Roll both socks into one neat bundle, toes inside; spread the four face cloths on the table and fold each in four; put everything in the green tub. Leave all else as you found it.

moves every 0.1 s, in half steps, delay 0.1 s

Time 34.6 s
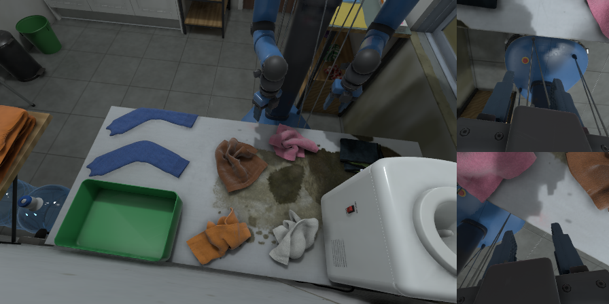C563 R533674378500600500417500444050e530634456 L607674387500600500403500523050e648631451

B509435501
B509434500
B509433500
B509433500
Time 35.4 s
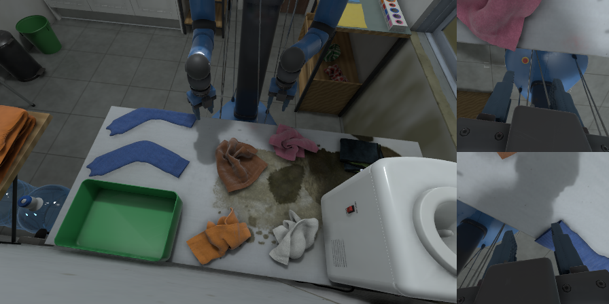C563 R473674379500600500417500444050e470634458 L548674388500600500403500523050e589631453

B509435500
B508437500
B508438500
B508440500
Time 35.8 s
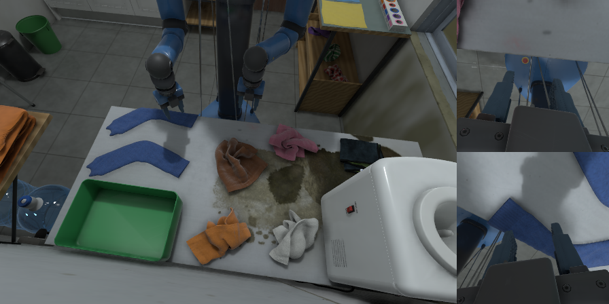C563 R448674380500600500417500444050e449634458 L522674389500600500403500523050e567631453

B508443500
B507446500
B507449501
B507452501
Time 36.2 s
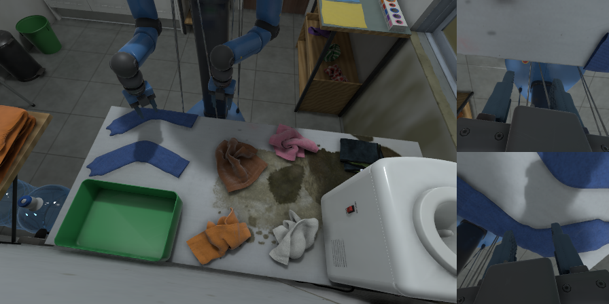C563 R419674381500600500417500444050e417634459 L494674390500600500403500523050e536631454

B506456500
B506459499
B505463500
B504467500
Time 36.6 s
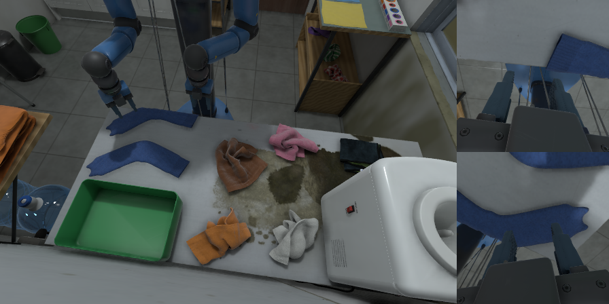C563 R402674381500600500417500444050e403634459 L476674390500600500403500523050e521631454

B504472500
B503477500
B503481500
B502485500
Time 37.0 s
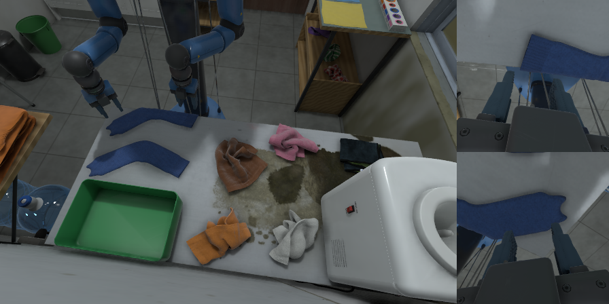C563 R388674381500600500417500444050e388634459 L462674390500600500403500522050e506631455

B501490500
B500495500
hold
hold
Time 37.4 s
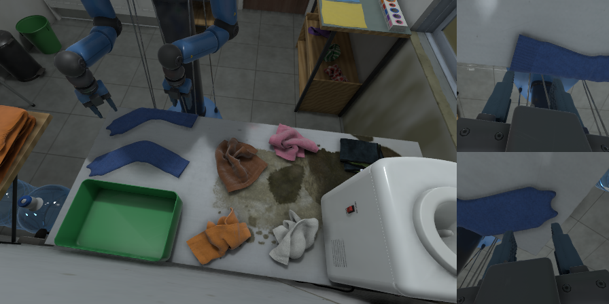C563 R384674381500600500417500444050e385634459 L458674391500600500403500522050e504631455

hold
hold
hold
hold
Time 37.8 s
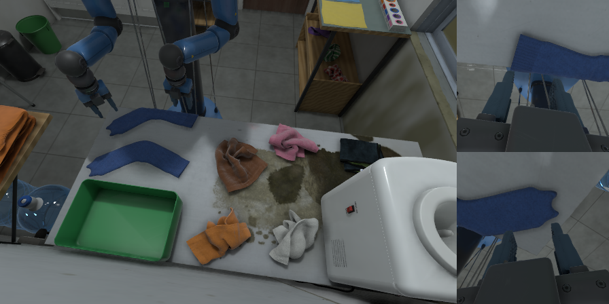C563 R385674381500600500417500444050e385634459 L459674390500600500403500522050e504631455

R500514500 L498514500500504500500
R502532500 L496532501500508500500
R504552499 L494552501500510500500
R505562497 L492564500500514500500
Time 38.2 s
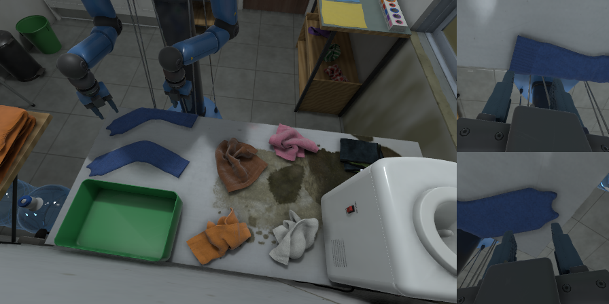C563 R385678381500600500417500444050e385634460 L458678391500600500403500525050e504631455

R504560497 L492560500500514500500
R502550498500502500500 L494548499500510500500
R500536500 L496536501
R500528500 L498528500
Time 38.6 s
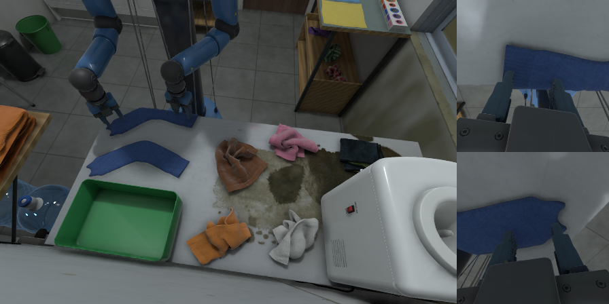C563 R386691381500600500417500444050e385634461 L457690390500600500406500534050e504631454

R500524500 L500524500
R500522500 L500522500
R500518500 L500520500
R500514500 L500514500
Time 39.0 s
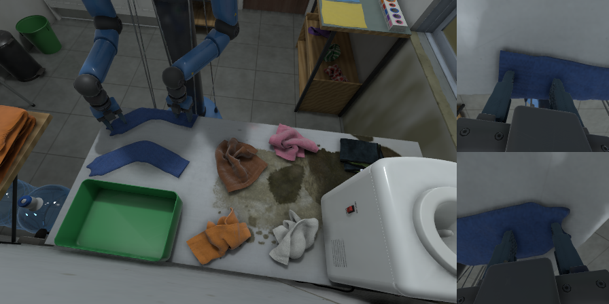C563 R386696381500600500417500445050e385634461 L457696390500600500406500534050e504631454

L500506500
R500502500
hold
hold
R500502500 L500504500
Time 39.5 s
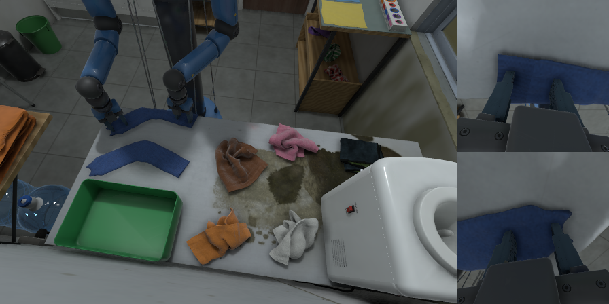C563 R386698381500600500417500445050e385634461 L457698391500600500406500534050e504631454

R500506500 L500506500
L500504500
hold
hold
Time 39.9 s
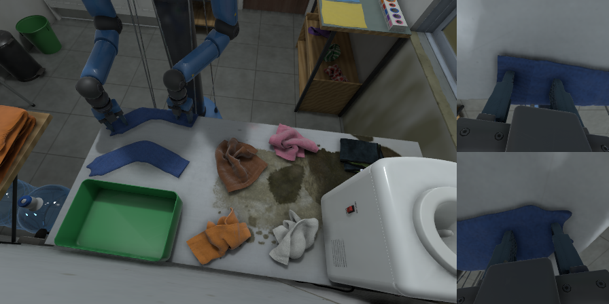C563 R386699381500600500417500445050e385634460 L457699390500600500406500534050e504631454

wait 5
R502504502500500500490 L498504500500500500490
R505504503500500500490 L495504503500500500490
R509504506500500500490 L491504504500500500490
R512504508 L487504505
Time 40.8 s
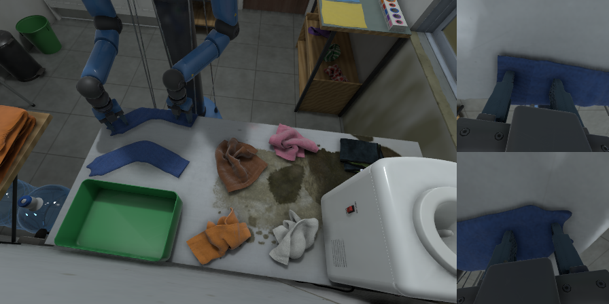C563 R386699381500600500417500445050e385634461 L456699391500600500406500534050e504632454

R512504510 L487504505500500500490
R512504510 L487504505500500500490
R510504508500500500490 L491504504502500500490
R505504505500500500490 L493504504502500500490
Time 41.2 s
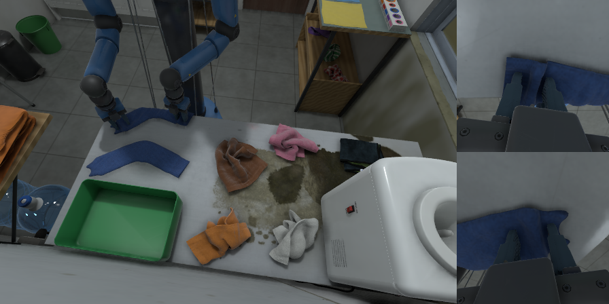C563 R389699383500600500417500445034e385634462 L453698392500600500406500534025e504632453

R503504504500500500490 L496504503500500500490
R500504502500498500490 L500504502500500500490
R500504502500498500490 L500504502500500500493
R500504502502500500490 L500504500500500500494
